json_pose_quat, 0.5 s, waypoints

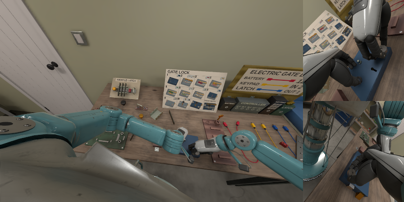R 341 -110 52, 0 1 -100, -27 96 1, 18, tips 11 29 124, 22 61 125, 4 64 126. L 363 -8 49, 1 -1 -100, -99 17 -1, 37, tips 14 -20 124, 21 -73 126, 4 -73 125. Base. Camera 102 35 620, 60 30 -75, 45 -89 0
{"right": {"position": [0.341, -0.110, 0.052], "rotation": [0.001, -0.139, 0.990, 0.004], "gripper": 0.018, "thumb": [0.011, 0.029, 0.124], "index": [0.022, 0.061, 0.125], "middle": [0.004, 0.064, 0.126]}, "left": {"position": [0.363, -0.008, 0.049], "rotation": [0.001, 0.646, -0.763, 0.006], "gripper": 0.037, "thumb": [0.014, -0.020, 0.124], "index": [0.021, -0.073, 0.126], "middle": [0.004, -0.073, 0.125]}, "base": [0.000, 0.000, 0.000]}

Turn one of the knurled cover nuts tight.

{"right": {"position": [0.343, -0.110, 0.052], "rotation": [-0.002, 0.028, 1.000, 0.004], "gripper": 0.002, "thumb": [0.022, 0.064, 0.108], "index": [0.020, 0.040, 0.115], "middle": [0.005, 0.049, 0.119]}, "left": {"position": [0.360, -0.003, 0.035], "rotation": [0.001, 0.647, -0.762, -0.002], "gripper": 0.047, "thumb": [0.013, -0.013, 0.125], "index": [0.022, -0.076, 0.125], "middle": [0.004, -0.075, 0.126]}}
